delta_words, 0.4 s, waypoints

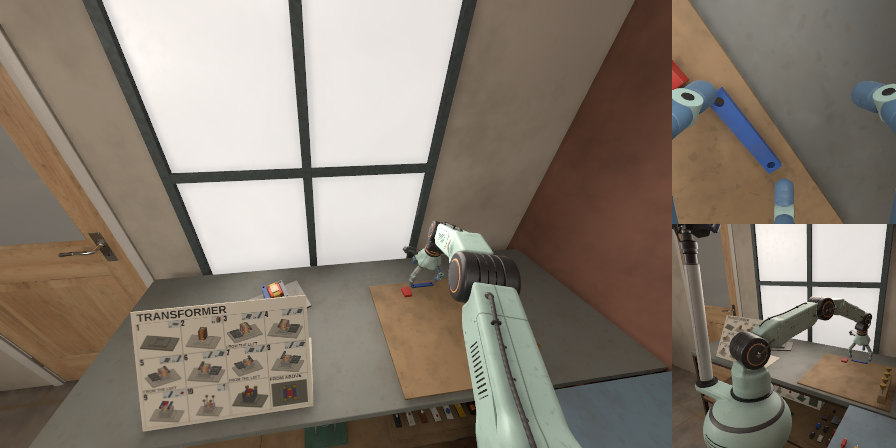R 359 686 690, -3 98 20, 79 -10 60, 108, tips 0 -62 147, 53 31 146, -54 31 147. Base. Camera 734, 0 53 84, 100 0 0

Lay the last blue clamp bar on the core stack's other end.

R down 16 tipaway 0 close 19t500512500i489494500m510494500 B500500500
